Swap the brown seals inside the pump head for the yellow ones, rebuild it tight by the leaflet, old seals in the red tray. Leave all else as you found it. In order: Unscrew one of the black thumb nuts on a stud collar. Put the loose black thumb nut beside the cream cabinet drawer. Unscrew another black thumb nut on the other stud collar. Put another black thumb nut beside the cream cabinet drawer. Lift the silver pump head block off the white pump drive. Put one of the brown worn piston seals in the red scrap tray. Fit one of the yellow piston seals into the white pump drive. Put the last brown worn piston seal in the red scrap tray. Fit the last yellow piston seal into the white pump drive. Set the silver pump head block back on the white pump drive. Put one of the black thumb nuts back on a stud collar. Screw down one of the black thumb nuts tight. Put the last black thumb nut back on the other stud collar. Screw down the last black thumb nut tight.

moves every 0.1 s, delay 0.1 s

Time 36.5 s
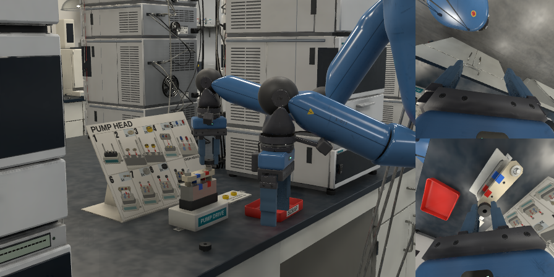C510 R502584630500600500404500472029e579540614 L534582503500600500464500407094e611548504

R500500500500441500500
R500500500500441500500
R499500500501442500500
R499500500501441500500
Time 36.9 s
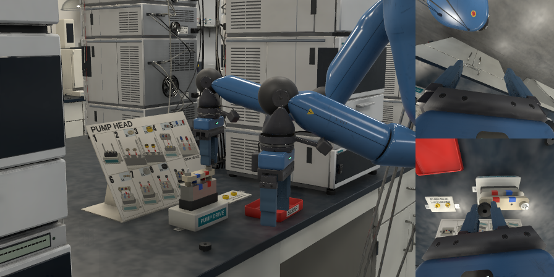C510 R502584630500600500452500412029e579540614 L534582503500600500464500407094e611548504

R499500500501441500500
R499500500501441500500
R499500499501441500500
R499500499501441500500
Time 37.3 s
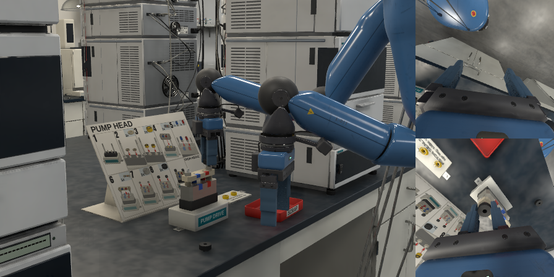C510 R502584630500600500548500412029e579540614 L534582504500600500464500407094e611548504

R499500499501442500500
R499500499501441500500
R500500499500441500500
R500500499500441500500
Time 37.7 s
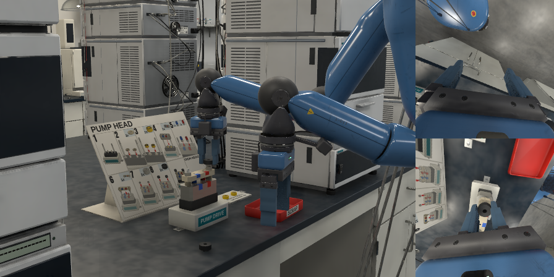C510 R502584631500600500599500483029e579540614 L534582504500600500464500407094e611548504

R500500499500441500500
R500500499500441500500
R500500499500441500500
R500500499500445500500
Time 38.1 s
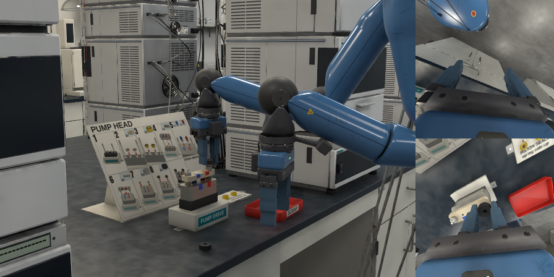C510 R502584630500600500575500566029e579540614 L534582504500600500464500407094e611548504

R500500499500467500500
R500500499500488500500
hold
hold
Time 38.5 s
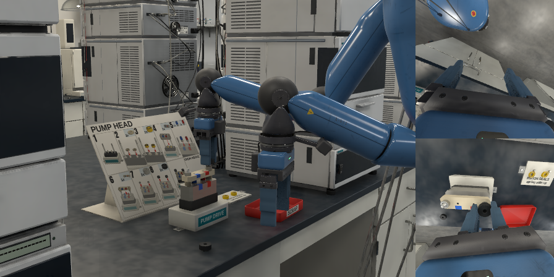C510 R502584630500600500541500591029e579540614 L534582504500600500464500407094e611548504

R500500499500501500510
R500500499500505500507
R500500499500525500500
R500500499500547500500
R501500500500557500500
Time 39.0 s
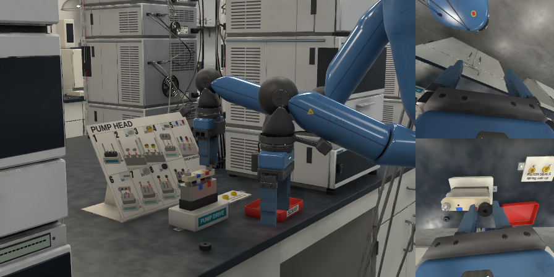C510 R502584630500600500556500583039e579540614 L534582504500600500464500407094e611548504

R501500500500558500500
R500499501500559500500
R500499501500559500500
R500500500500559500500
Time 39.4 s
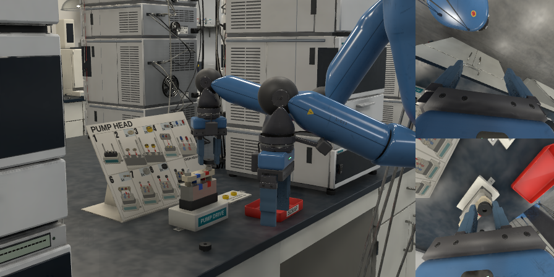C510 R502584630500600500599500510036e579540613 L534582503500600500464500407094e611548504

R500500499500559500500
R500500500500559500500
R500499500500559500500
R500499500500558501500
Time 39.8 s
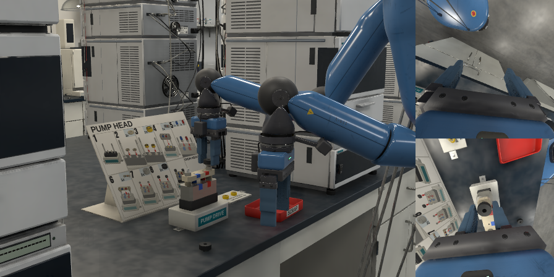C510 R502584630500600500570500428036e579540614 L534582503500600500464500407094e611548504

R500500500500558501500
R500500500499559500500
R500500500499559500500
R500500500500558500500
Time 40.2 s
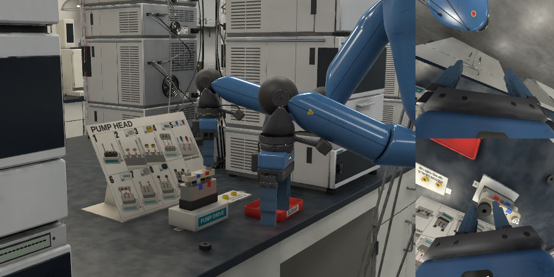C510 R502584630499600500499500400036e579540614 L534582503500600500464500407094e611548504

R501500500500558500500
R500499500500559500500
R500499500500559500500
R500500500500559500500
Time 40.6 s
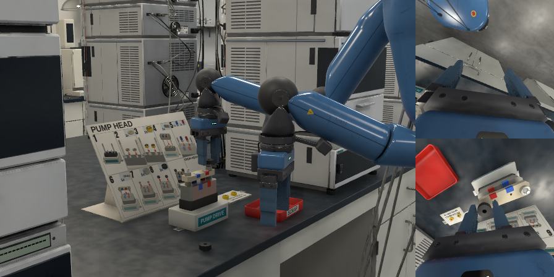C510 R502584630500600500415500448036e579540614 L534582503500600500464500407094e611548504

R500500500500559500500
R500500500500558501500
R500500500500554501464
R501500500500534500500
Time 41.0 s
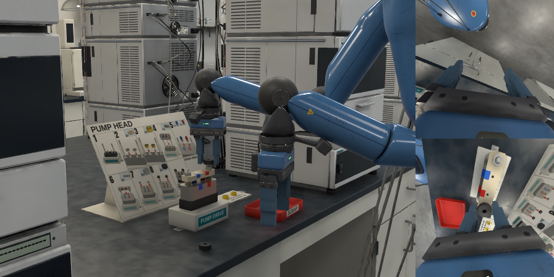C510 R502584630500600500406500534036e579540614 L534582503500600500464500407094e611548504

R500499500500508500500
R500499500500477500500
R500499500500453500500
R500500500500443500500
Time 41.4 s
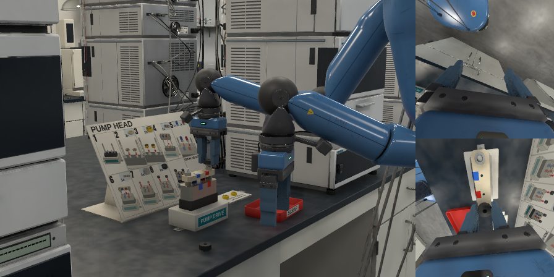C510 R502584630500600500416500554031e579540613 L534582503500600500464500407094e611548504

R500500500500442500500
R500500500500441500500
R500500500500441500500
R500500500500441500500
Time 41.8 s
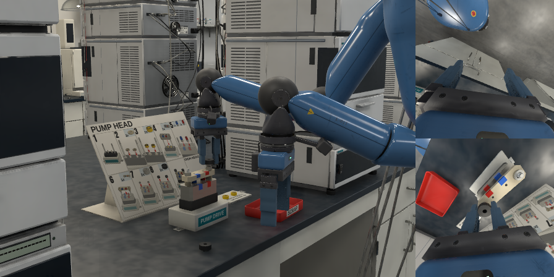C510 R502584630500600500408500462029e579540614 L534582503500600500464500407094e611548504

R500500500500441500500
R499500500500442500500
R499500500501441500500
R499500500501441500500
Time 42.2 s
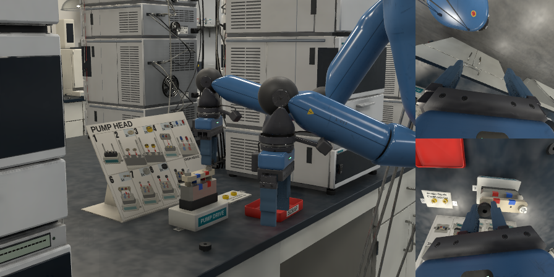C510 R502584630500600500472500404029e579540614 L534582503500600500464500407094e611548504

R499500500501441500500
R499500499501441500500
R499500499501441500500
R499500499501441500500
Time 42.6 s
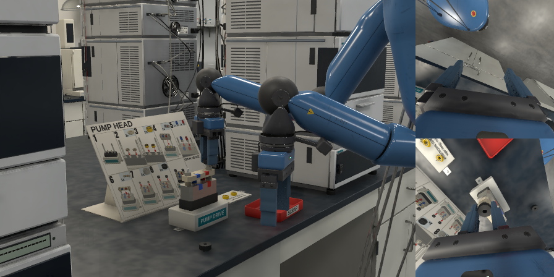C510 R502584630500600500548500412029e579540614 L534582504500600500464500407094e611548504

R499500499500441500500
R500500499500441500500
R500500499500441501500
R500500499500441500500
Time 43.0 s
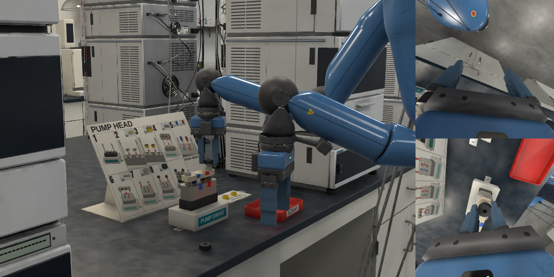C510 R502584631500600500600500494029e579540614 L534582504500600500464500407094e611548504

R500500499500441500500
R500500499500442501500
R500500499500446500500
R500500499500466500500
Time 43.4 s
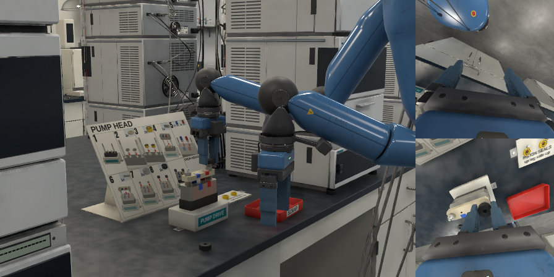C510 R502584630500600500567500574029e579540614 L534582504500600500464500407094e611548504

R500500499500488500500
R500500499500498500500
hold
R501500499500500500510
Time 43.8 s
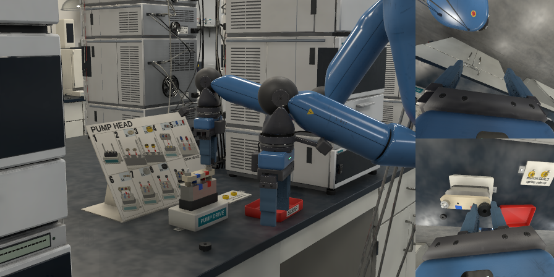C510 R502584630500600500542500591029e579540614 L534582504500600500464500407094e611548504

R501500499500500500507
R501500499500504500500
R501500499500525500500
R500499500500547500500
R500499500500557500500
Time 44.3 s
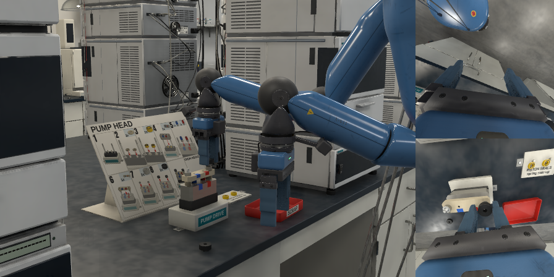C510 R502584630500600500555500583036e579540613 L534582503500600500464500407094e611548504

R500500500500559501500
R500500500500559501500
R500500500500559500500
R500500500499559500500
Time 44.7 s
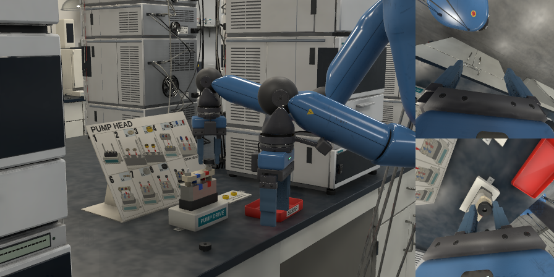C510 R502584630499600500600501510036e579540613 L534582503500600500464500407094e611548504

R500500500499559500500
R500500500500558500500
R500499500500558500500
R500499500500558500500
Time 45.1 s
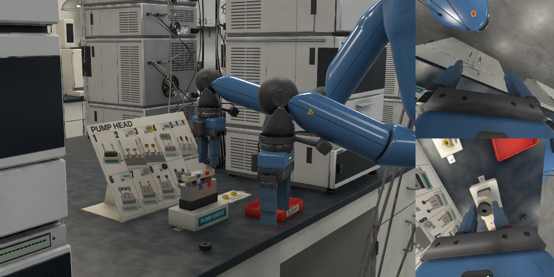C510 R502584630500600500570500428036e579540614 L534582503500600500464500407094e611548504

R500500500500559500500
R500500500499559500500
R501500500499559500500
R501499500500559500500
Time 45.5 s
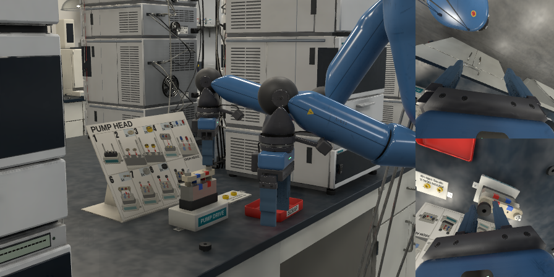C510 R502584630500600500477500403036e579540614 L534582503500600500464500407094e611548504

R500499500500559500500
R500500500500558500500
R500500500500558500500
R500500500500559500500
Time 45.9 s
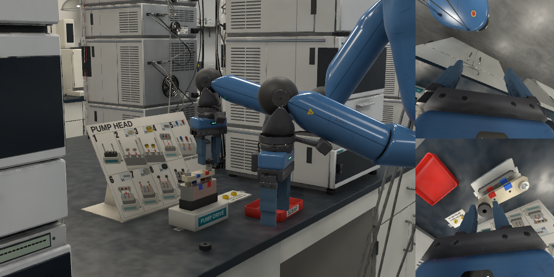C510 R502584630500600500410500457036e579540614 L534582503500600500464500407094e611548504

R500500500500559501500
R500500500500559501500
R500499500500554500464
R500499500500534500500
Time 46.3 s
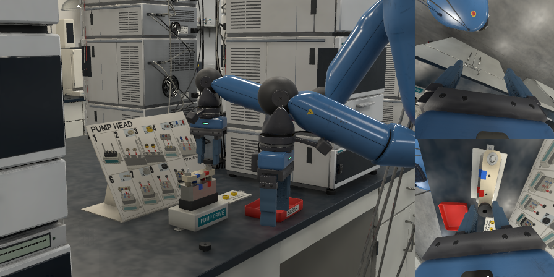C510 R502584630500600500406499534036e579540613 L534582503500600500464500407094e611548504

R500500500500508500500
R500500500500477500500
R500500500500453500500
R500500500500443500500
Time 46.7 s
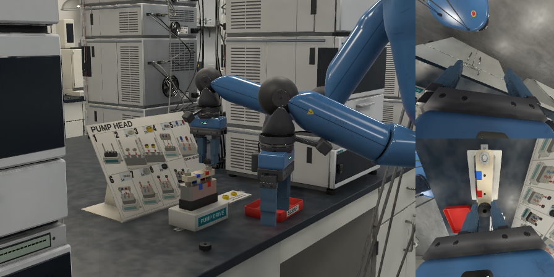C510 R502583630500600500412500547028e579540614 L534582503500600500464500407094e611548504

R500500500500441500500
R500500500500441500500
R500500500500441500500
R500500500500441500500
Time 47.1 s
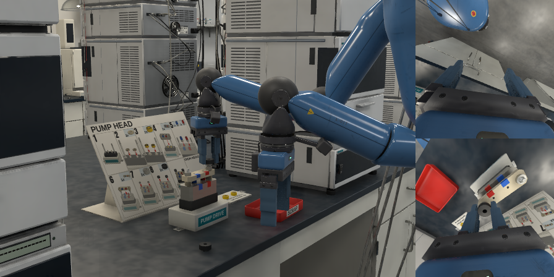C510 R502583630500600500412500452028e579540614 L534582503500600500464500407094e611548504

R499500500500441500500
R499500500500441500500
R499500500501442500500
R499500500501441500500
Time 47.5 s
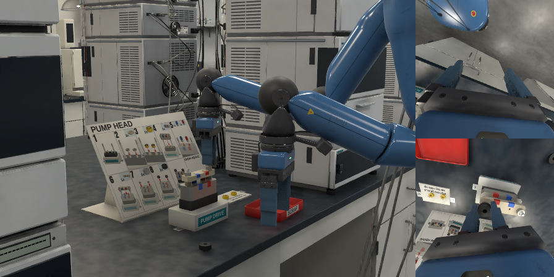C510 R502583630500600500483500401028e579540614 L534582504500600500464500407094e611548504

R499500500500441500500
R499500499500441500500
R499500499501441500500
R499500499500441500500
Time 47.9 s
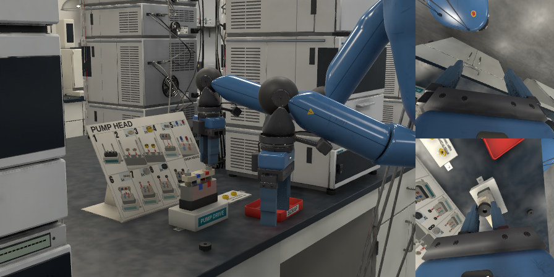C510 R502583630500600500566500425028e579540614 L534582504500600500464500407094e611548504

R499500499500441500500
R499500499500441500500
R500500499500441500500
R500498499500441501500
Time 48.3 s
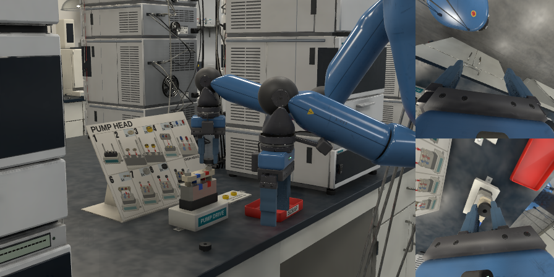C510 R502583630500600500600500505028e578539614 L534582503500600500464500407094e611548504

R500497499500442500500
R500495499500442500500
R500494499500445500500
R500496499500466500500
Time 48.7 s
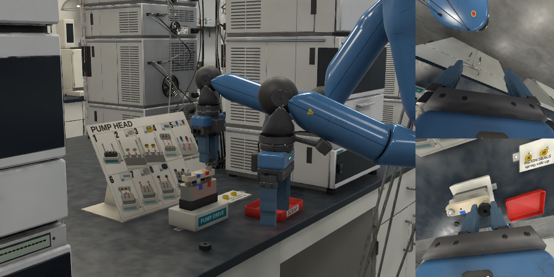C510 R502582630500600500559500581028e578540614 L534582504500600500464500407094e611548504

R500499500500488500500
hold
hold
hold
hold
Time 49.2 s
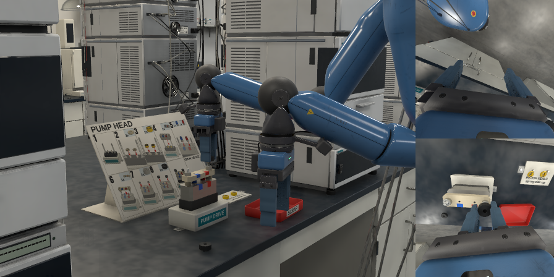C510 R502581630500600500542500591028e578539614 L534582503500600500464500407094e611548504

R500494496500508500500
R500489491500517500500
R500492477500527500500
R500498464500535500500
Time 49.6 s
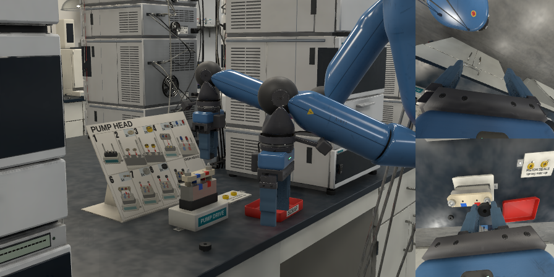C510 R502579627500600500557500582028e578539613 L534582504500600500464500407094e611548504

R500500456500540500500
R500503453499544500500
R501511457499545500500
R500520463500545500500
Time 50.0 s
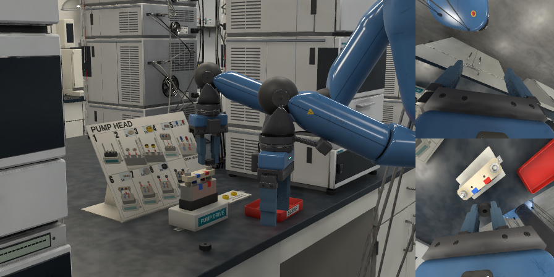C510 R502580608500600500595500533028e579540606 L534582503500600500464500407094e611548504

R499530469500546500500
R500538474499546500500
R500542476499546501500
R500544477500545501500
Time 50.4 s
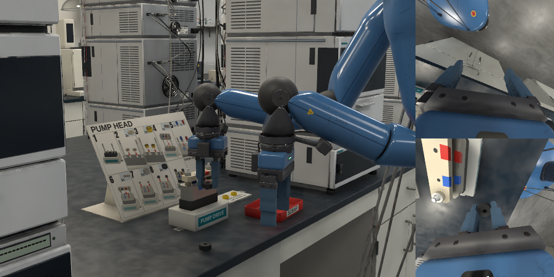C510 R502594595500600500593500464028e581541601 L534582503500600500464500407094e611548504

R500544478500545500500
R500543479499543501500
R500539485499531501500
R500534492500517501500
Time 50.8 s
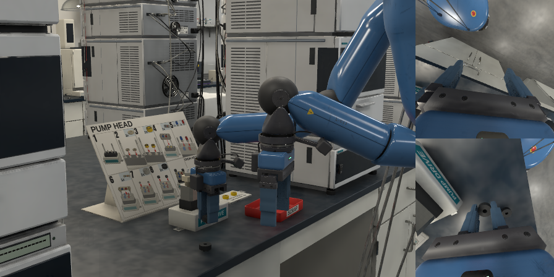C510 R502614585500600500553500415028e580540598 L534582503500600500464500407094e611548504

R499524497500507500500
R500515500500502500512
R500506501
hold
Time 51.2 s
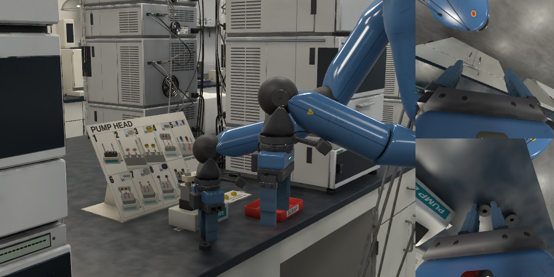C510 R502623584500600500544500410028e576538596 L534582503500600500464500407094e611548504

R500501500
hold
hold
hold
hold
